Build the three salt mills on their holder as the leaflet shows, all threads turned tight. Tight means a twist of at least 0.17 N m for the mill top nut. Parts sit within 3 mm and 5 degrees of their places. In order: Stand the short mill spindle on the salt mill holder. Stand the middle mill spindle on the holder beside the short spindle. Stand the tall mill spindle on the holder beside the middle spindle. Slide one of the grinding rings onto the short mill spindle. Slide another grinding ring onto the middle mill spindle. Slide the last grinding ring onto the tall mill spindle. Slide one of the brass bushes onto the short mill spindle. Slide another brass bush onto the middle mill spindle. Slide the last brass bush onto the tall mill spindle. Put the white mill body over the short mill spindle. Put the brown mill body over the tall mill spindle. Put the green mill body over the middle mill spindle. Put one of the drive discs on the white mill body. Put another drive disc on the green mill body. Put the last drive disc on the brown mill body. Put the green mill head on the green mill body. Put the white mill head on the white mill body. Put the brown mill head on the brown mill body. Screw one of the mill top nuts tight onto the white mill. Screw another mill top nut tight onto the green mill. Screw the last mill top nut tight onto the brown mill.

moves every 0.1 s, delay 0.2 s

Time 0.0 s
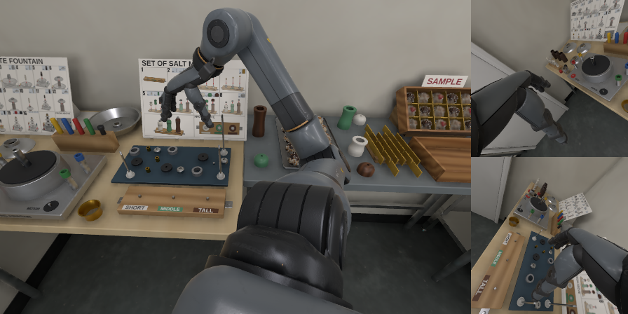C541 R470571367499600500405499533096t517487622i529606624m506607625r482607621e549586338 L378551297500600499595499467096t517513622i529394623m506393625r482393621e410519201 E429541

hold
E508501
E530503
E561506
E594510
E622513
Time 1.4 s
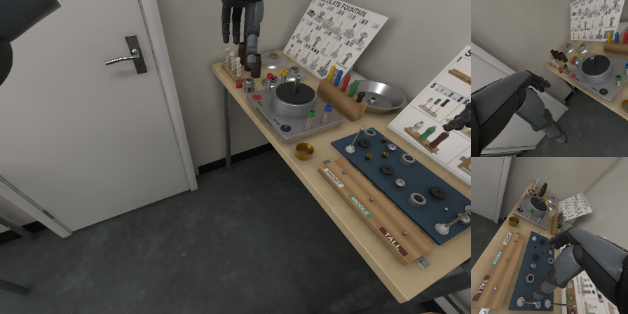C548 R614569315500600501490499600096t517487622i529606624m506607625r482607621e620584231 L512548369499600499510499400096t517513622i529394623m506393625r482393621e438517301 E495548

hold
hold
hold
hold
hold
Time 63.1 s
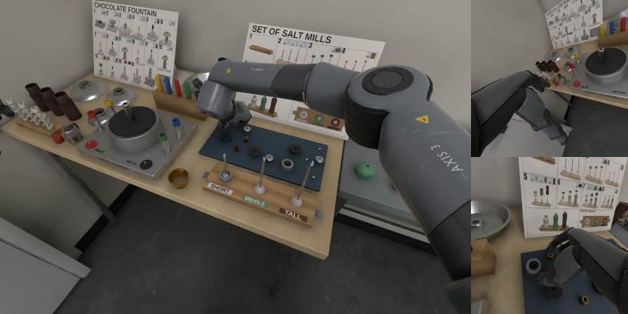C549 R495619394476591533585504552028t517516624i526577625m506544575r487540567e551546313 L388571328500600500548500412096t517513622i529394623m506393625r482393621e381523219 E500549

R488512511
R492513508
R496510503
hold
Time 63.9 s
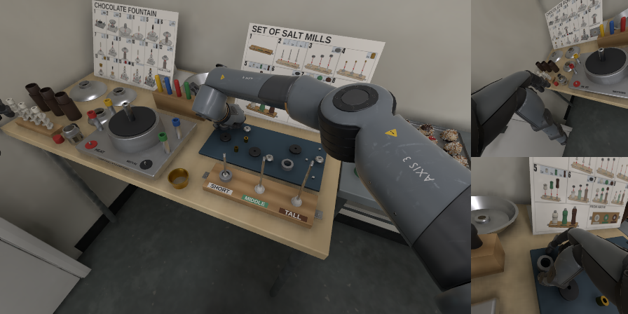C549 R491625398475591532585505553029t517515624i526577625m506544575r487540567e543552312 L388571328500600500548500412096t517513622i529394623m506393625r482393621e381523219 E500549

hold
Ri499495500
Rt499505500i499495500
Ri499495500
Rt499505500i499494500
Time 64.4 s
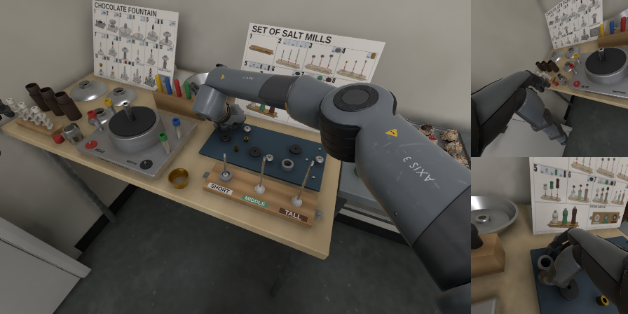C548 R491625398475591532584505553023t517518624i526571625m506544575r487540567e543552312 L388571328500600500548500412096t517513622i529394623m506393625r482393621e381523219 E500549

Rt499505500i499494500
Rt500503499i500498499
Rt500507498i500495498m500500499r500500499
Rt500511498i499492497m500500497r500500497
Rt500513498i499490497
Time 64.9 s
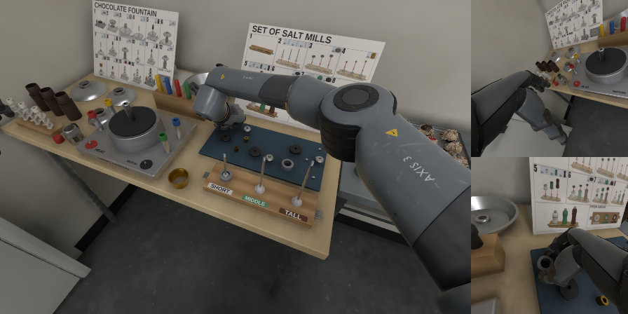C548 R491625398474591532585505553020t517519624i525567625m506544575r487540567e543552312 L388571328500600500548500412096t517513622i529394623m506393625r482393621e381523219 E500549

Rt500512498m500500497r500500497
R501493500m500500497r500500497
R501482499t501511498m500500497r500500497
R504473489500501500500t502508499i499493498m500500497r500500497
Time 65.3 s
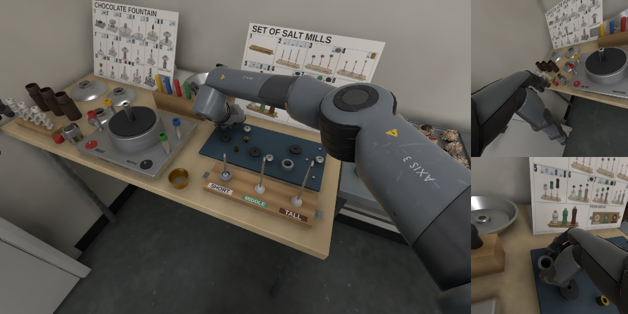C548 R491625398475591532585505553018t517520623i525566625m506544572r487540564e543552312 L388571328500600500548500412096t517513622i529394623m506393625r482393621e381523219 E500549

R509472475500502500500t503505499i500496499m500500497r500500497
R514473465500503500500i499495499m500500497r500501498
R516475459500504500500t502507499i500494499m500501498
R517476456499504500500t501508499i499492498m500501498r500501499
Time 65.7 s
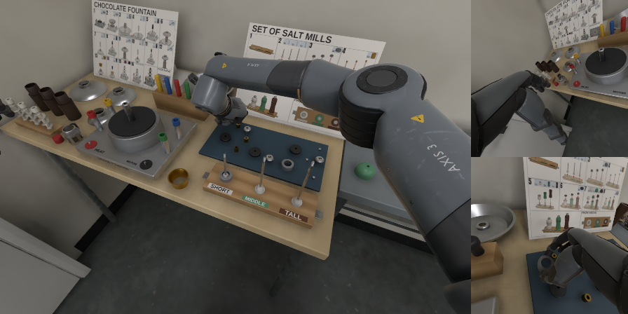C549 R493615393475591533585504552018t516521623i525567625m506544568r487540560e551544313 L388571328500600500548500412096t517513622i529394623m506393625r482393621e381523219 E500549

R517477456499504499500t501509499i499491498m500501498r500501499
R516477456499504499500t501510499i499490498r500501498
R516476455499504500500i499489497
R517476455499504500500m500500499r500501499
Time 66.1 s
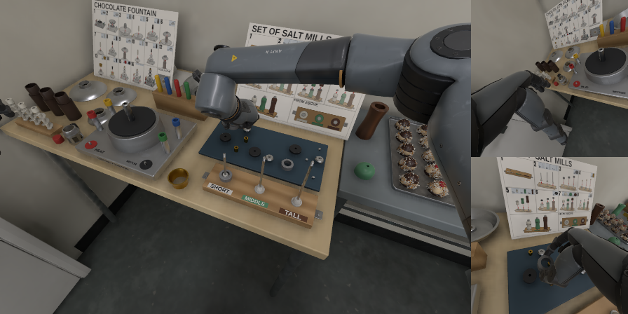C549 R500605375477591535588504547019t517521623i525567625m506545565r487541558e564532311 L388571328500600500548500412096t517513622i529394623m506393625r482393621e381523219 E500549

R517476456499504500500t502511498
R516476456499504499500i499490497
R516476456499504499500
R516476456499504500500
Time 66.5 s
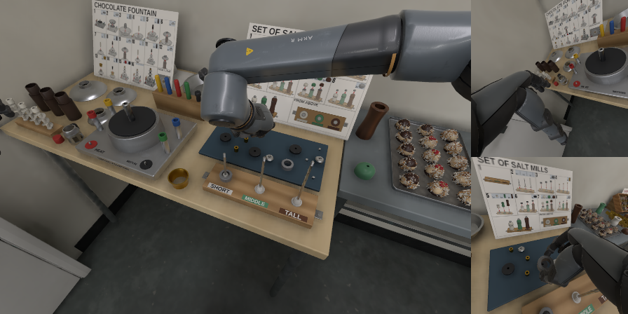C549 R507595356479591536591505542019t516521624i525566625m506545564r486543557e575523306 L388571328500600500548500412096t517513622i529394623m506393625r482393621e381523219 E500549

R517477456499504500500
R513487465499504500500
R508501478
R504506490t502510498i499491497
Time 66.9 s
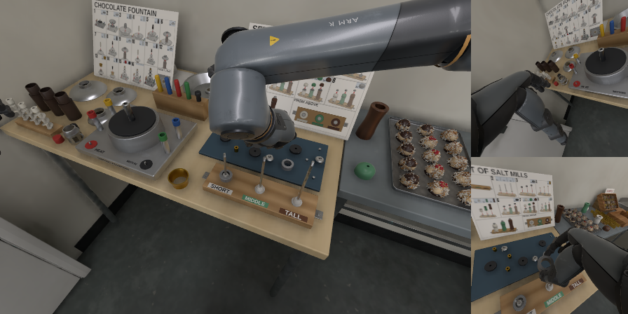C549 R515584336481591537593505537018t516521624i525566625m506545564r486543557e584517300 L388571328500600500548500412096t517513622i529394623m506393625r482393621e381523219 E500549

R501504497t502507499i499494498
Rt502505499i499496499m500500501r500500501
Rm500499502r500499502
Rm500499503
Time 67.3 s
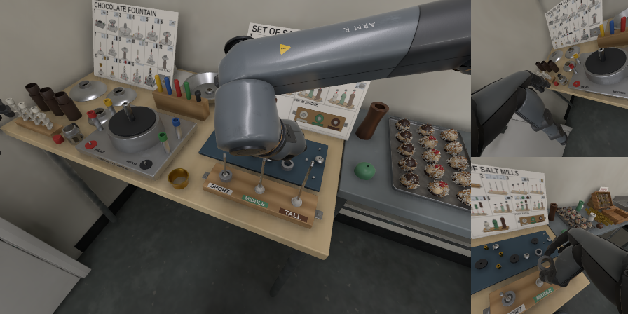C549 R517585330481591537593505535019t516521624i525567625m506545564r486543557e585517299 L388571328500600500548500412096t517513622i529394623m506393625r482393621e381523219 E500549

R501508500t501505500r500499502
R500519500
R500531500
R500542500
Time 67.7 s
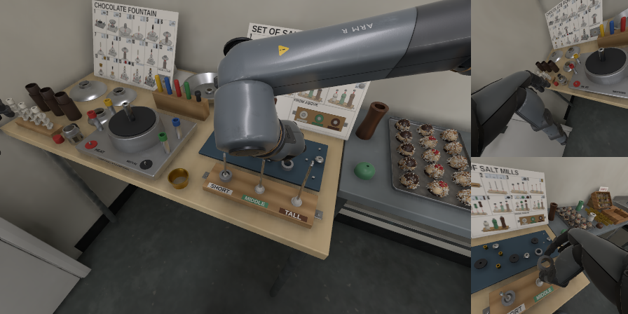C548 R517586330482591537594505535019t517521623i525567625m506544566r487542559e585517300 L388571328500600500548500412096t517513622i529394623m506393625r482393621e381523219 E500549

R500547500i499494499m500500501
R500548499t501506499i499493499
R500541499t501507498i499492498m500500499r500500499
R500532499t501509498m500501498r500501498
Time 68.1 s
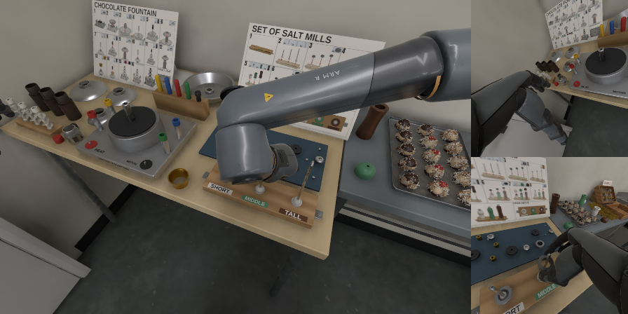C549 R517603331482591537594505535019t517521624i525567625m506544567r487541559e581525304 L388571328500600500548500412096t517513622i529394623m506393625r482393621e381523219 E500549

R501524499t502510498i499491497
R501519499t502508499i499493498m500501498r500501498
R500512500t502505500i500496499m500500499r500500499
R500504500m500499501r500499501
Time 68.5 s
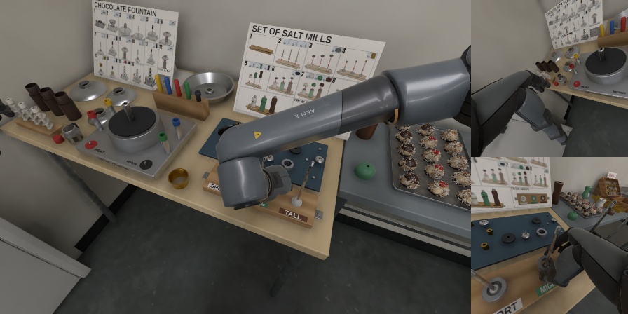C549 R517618330482591537594505535019t517521623i525566625m506545566r487542558e578534308 L388571328500600500548500412096t517513622i529394623m506393625r482393621e381523219 E500549

Ri499495499r500499502
Rt501507499i500494499
R500501500
Rt500503499i500497499
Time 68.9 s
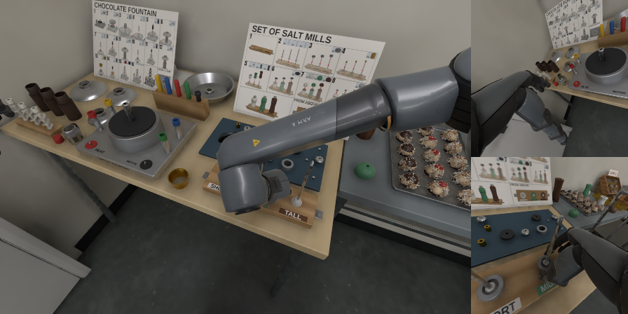C549 R517621331482591537594505535019t518520624i525567625m506544566r487542558e577535309 L388571328500600500548500412096t517513622i529394623m506393625r482393621e381523219 E500549

Rt500499500i500500499r500500499
Rt500498500i500501500
Rt500498500i500502500
Rt500498500i500503500
Rt500496500i500504500
Rt500496500i501508500m500500504r500499504
Rt500498500m500500506r500499505
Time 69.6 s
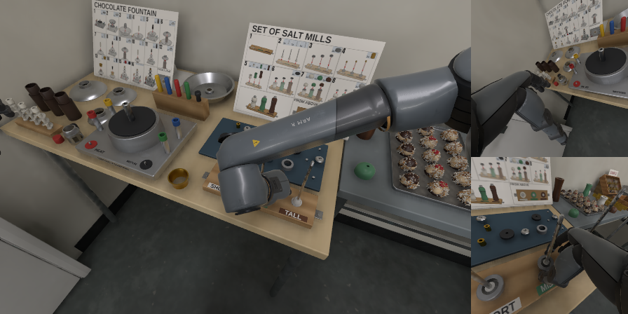C549 R517622330482591537594505535023t518518624i526570625m506544566r487542558e577536308 L388571328500600500548500412096t517513622i529394623m506393625r482393621e381523219 E500549

Rt499500500m500500506r500499506
Rm500500505r500500505
R500499500
Rr500500502
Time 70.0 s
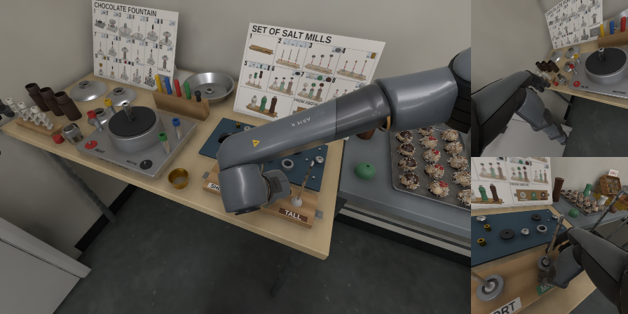C549 R517622330482591537594505535029t517515624i526577625m506544572r487540564e577536308 L388571328500600500548500412096t517513622i529394623m506393625r482393621e381523219 E500549

Rm500500501
hold
R502495494
R505488487e503489497
R506479485500498500500
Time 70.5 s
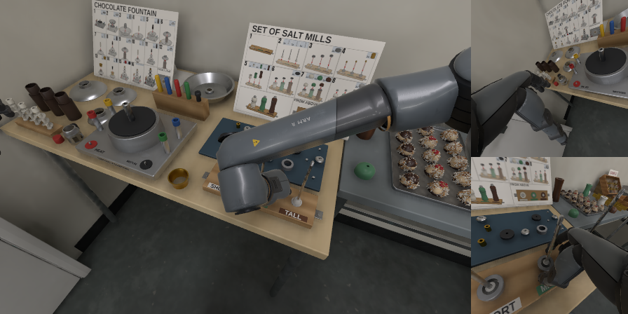C549 R517621330482591537594505535029t517515624i526577625m506544575r487540566e577535308 L388571328500600500548500412096t517513622i529394623m506393625r482393621e381523219 E500549

R506471487500494499500
R504462492500490499500
R502454497500486500500
R501450500500484500500
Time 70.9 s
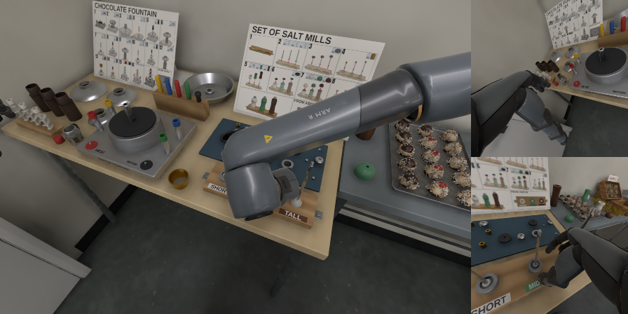C549 R520611324480591535591504541029t517515624i526577625m506544575r487540566e581529306 L388572328500600500548500412096t517513622i529394623m506393625r482393621e381523219 E500549

R501449501500483500500
R506455506500483500500
R513464513500482500500
R522479522499482500500
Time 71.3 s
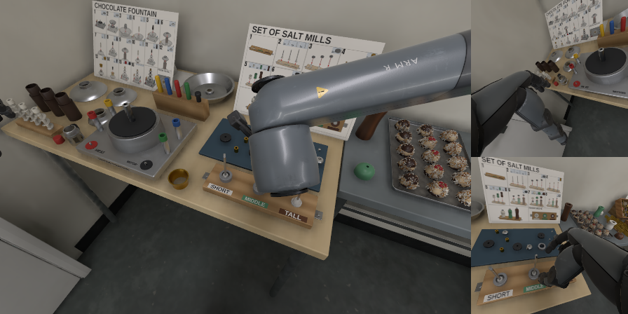C549 R520590324472591530578504562029t517515624i526577625m506544575r487540566e593517294 L388572328500600500548500412096t517513622i529394623m506393625r482393621e381523219 E500549

R531493529500483500500
R534510532500483500500
R531523530500482500500
R528533527500482500500
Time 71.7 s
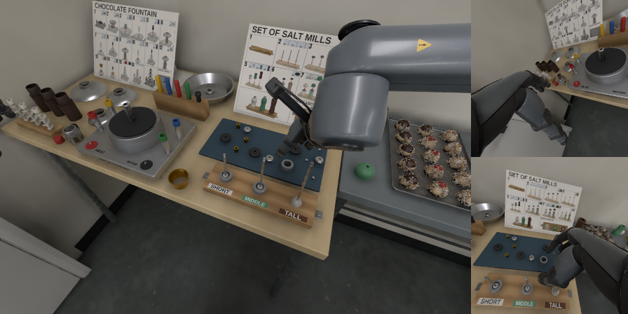C549 R530583334465591521560504580029t517515624i526577625m506544575r487540566e611517276 L388572328500600500548500412096t517513622i529394623m506393625r482393621e381523219 E500549

R525538524500483500500
R524541523500484500500
R524542522500484500500
R523543522500484500500
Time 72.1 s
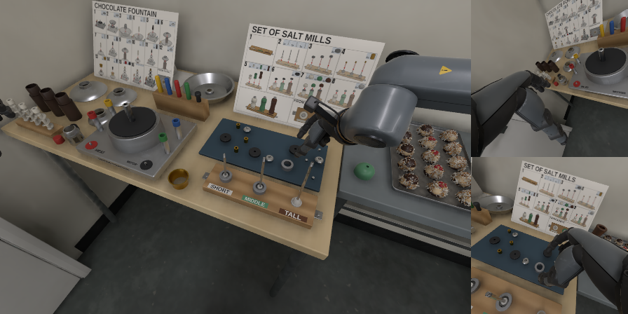C549 R541597345462592511536504593029t517515624i526577625m506544575r487540566e619524266 L388572328500600500548500412096t517513622i529394623m506393625r482393621e381523219 E500549

R519543521500484500500e497512514
R507537514500489501500
R493528506500495501500
R489518500
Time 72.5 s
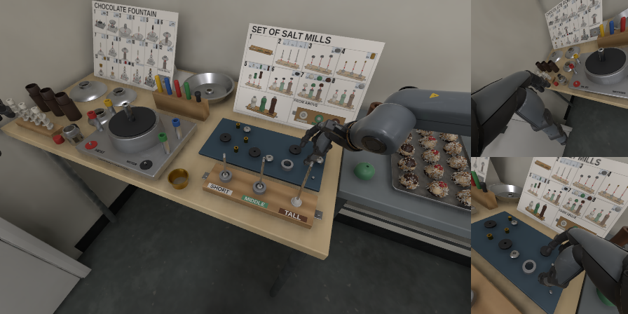C549 R549614354460592501514505599029t517515624i526577625m506544575r487540566e619530269 L388571328500600500548500412096t517513622i529394623m506393625r482393621e381523219 E500549

R494507500
hold
hold
R494503500
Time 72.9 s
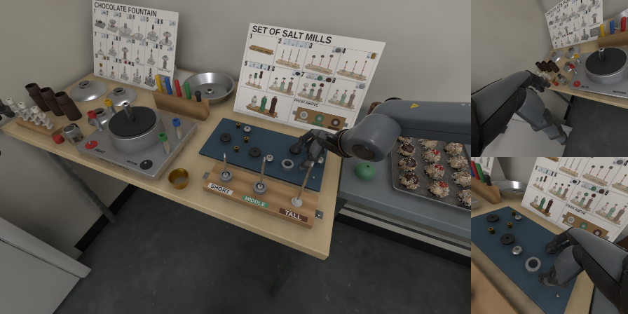C549 R547619355460591500511505599029t517515624i526577625m506544575r487540566e617532274 L388571328500600500548500412096t517513622i529394623m506393625r482393621e381523219 E500549

R487506500501500500500
R484508500
R486509500501500501500
R491510500
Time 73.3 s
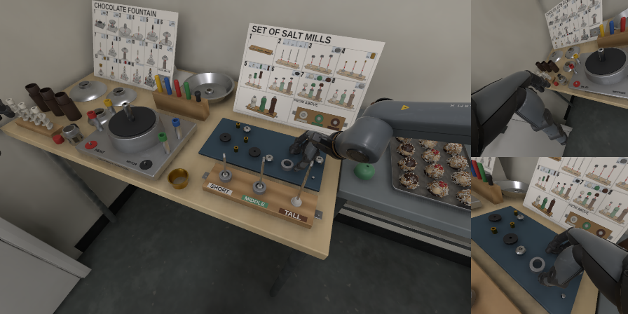C549 R543621355459591501511504599029t517515624i526577625m506544575r487540566e616533276 L388571328500600500548500412096t517513622i529394623m506393625r482393621e381523219 E500549

R496510500
hold
hold
R500501500
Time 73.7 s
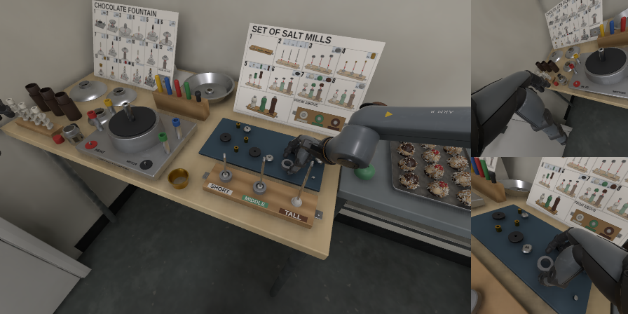C549 R539625355458591501511504599029t517515624i526577625m506544575r487540566e614536280 L388571328500600500548500412096t517513622i529394623m506393625r482393621e381523219 E500549

hold
Rt500503500i500498500
Rt500505500i500496500
Ri500496500
R500501500t500505500i500496500
Rt500505500i500496500
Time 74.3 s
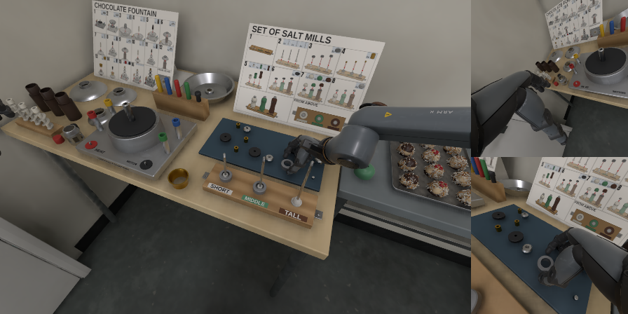C549 R540625355459591501511504599026t517517624i526575625m506544575r487540566e614536280 L388571328500600500548500412096t517513622i529394623m506393625r482393621e381523219 E500549

Ri500496500
Rt500505499i500496500
Rt500506499i500496500
Rt499501500i500501500
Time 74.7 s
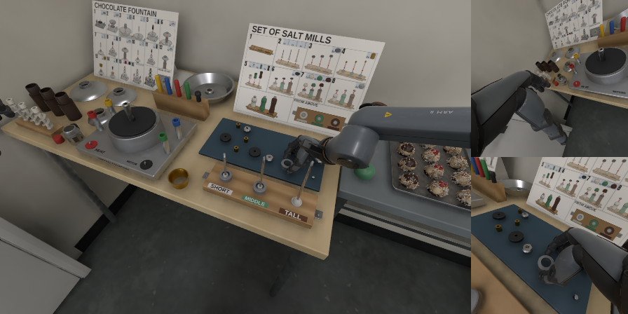C548 R539625355459591501511504599021t517520624i526570625m506544575r487540566e614536280 L388571328500600500548500412096t517513622i529394623m506393625r482393621e381523219 E500549

Rt500504499i500497499m500500499
Rt500508498i500493498m500500497r500500498
Rt500511498i499489498r500500497
R500499500m500500497
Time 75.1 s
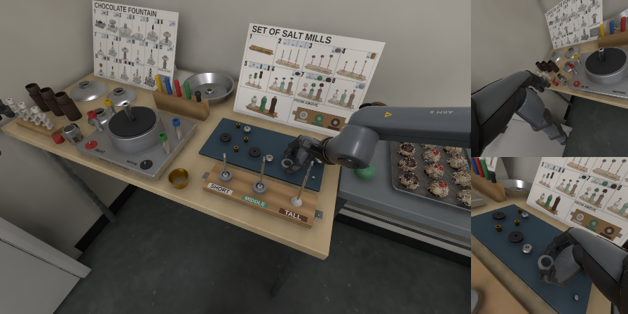C549 R539625355459591501511504599019t517521624i526569625m506544574r487540566e614536280 L388571328500600500548500412096t517513622i529394623m506393625r482393621e381523219 E500549

R500490500m500500497r500500497
R500478499t501508499i499492498m500500497r500500497
R501466494500498500500t502505500i500495499m500500497
R500460488500496500500t503504500i500496499m500500497r500500497
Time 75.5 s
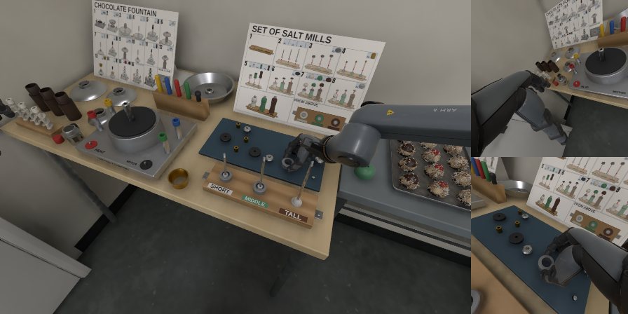C549 R539622355459591501511504599017t516523623i525568625m506544570r487540562e615535279 L388571328500600500548500412096t517513622i529394623m506393625r482393621e381523218 E500549

R500456483500495500500t502505499r500501498
R500454480500494500500t502506499i500495499m500501498
R500453480500493500500t501507498i500493498m500501498r500501499
R500453479499493500500t501508499i499492498m500501498r500501498
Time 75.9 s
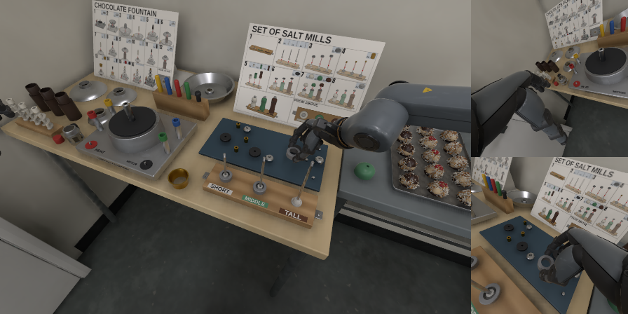C549 R540605349459591499506503600018t517522624i525569625m506544567r487541559e618529270 L388571328500600500548500412096t517513622i529394623m506393625r482393621e381523219 E500549

R500455475499493500500t501509499i499491498m500500498
R500459470500493500500t501510498r500501498
R500465464500493501500i499491497m500500499
R500472461499493501500t502510498
